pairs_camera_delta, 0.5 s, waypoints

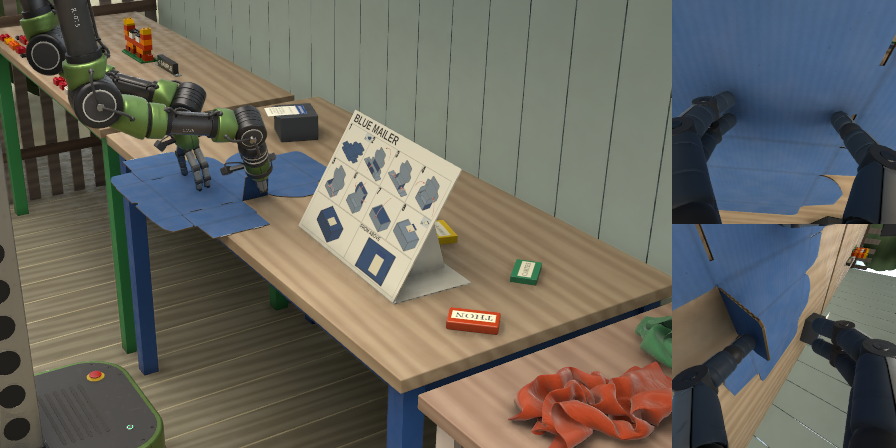R -202 -136 2470, -14 6 99, -35 -94 1, 56, tips 0 -38 146, 12 35 147, -12 35 146. L -366 -121 2592, 12 88 46, -53 -34 78, 95, tips 0 57 146, 12 -55 147, -12 -56 146. Base. Camera 995, 0 -91 -42

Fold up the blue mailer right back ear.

R: position x=-43 y=-1 z=+75 rotation rx=+0.1 ry=+0.0 rz=+0.0 grip=-2 thumb thumb_x=+0 thumb_y=+2 thumb_z=+0 index index_x=+0 index_y=+0 index_z=+0 middle middle_x=+0 middle_y=+1 middle_z=+0 | L: position x=-1 y=+9 z=+4 rotation rx=+1.3 ry=-0.4 rz=+0.3 grip=-1 thumb thumb_x=+0 thumb_y=-2 thumb_z=+1 index index_x=+0 index_y=-3 index_z=+1 middle middle_x=+0 middle_y=+0 middle_z=+0 | base forward=+0 left=+0 turn_left=+0.0
